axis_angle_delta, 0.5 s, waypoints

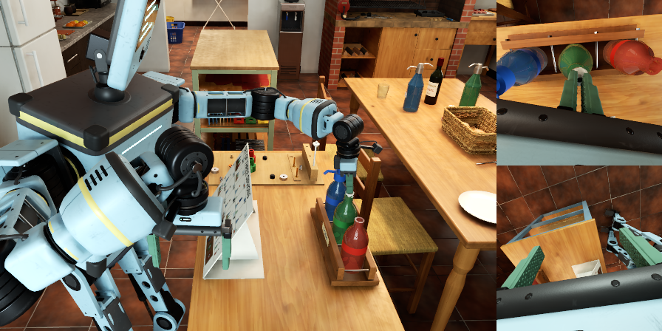R 421 -298 444, 0 -1 -100, -94 -34 0, 110. L 615 364 241, 17 1 -99, 11 -99 1, 8. Base. Camera 699 -749 941, -31 80 -50, 93 37 2

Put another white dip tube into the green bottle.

right position: 0.0 0.0 0.0
left position: -0.1 0.2 -1.2; rotation: 0.75 -0.45 0.49 0.3; gripper: 0.0
base: 0.0 0.0 0.0
